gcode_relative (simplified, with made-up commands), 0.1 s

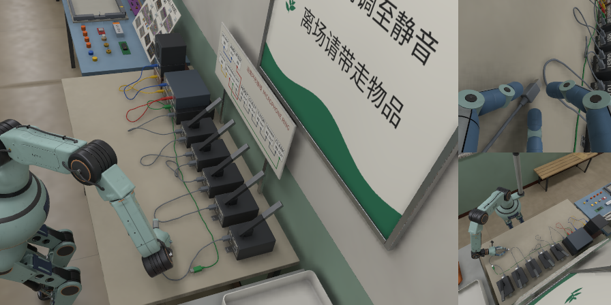R 392 -269 34, 19 81 -55, 90 8 43, 32, tips 0 -24 147, 20 12 147, -21 12 146. Base. Camera 129 -1200 1358, 34 64 -69, 93 -35 13

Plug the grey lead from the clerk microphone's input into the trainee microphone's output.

G91 G1 X2.6 Y5.0 Z-3.7 A0.0 B0.0 C-0.2 S31.3
